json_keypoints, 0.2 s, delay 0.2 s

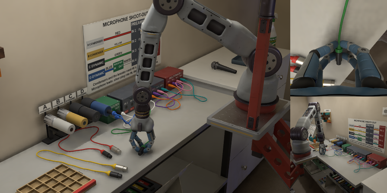R 546 285 15, 0 -1 -100, -91 -41 1, 2, tips 18 -7 146, 18 10 146, -18 15 147, -18 -14 146. Base. Camera -308 1359 866, 56 -72 -41, -79 -62 0
{"arm": {"points": [545.9, 286.0, 135.4, 555.5, 289.6, 15.3, 535.7, 280.6, 15.4], "thumb": [18.1, -7.3, 146.1], "index": [18.4, 10.4, 146.2], "middle": [-18.4, 14.5, 146.6], "ring": [-18.4, -14.1, 146.2]}, "base": [0.0, 0.0, 0.000]}

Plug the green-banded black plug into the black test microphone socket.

{"arm": {"points": [546.4, 286.3, 156.2, 555.2, 289.6, 36.2, 537.0, 281.3, 36.3], "thumb": [18.2, 14.8, 133.6], "index": [18.4, -21.0, 127.7], "middle": [-18.4, -18.9, 127.9], "ring": [-18.4, 17.9, 128.5]}}
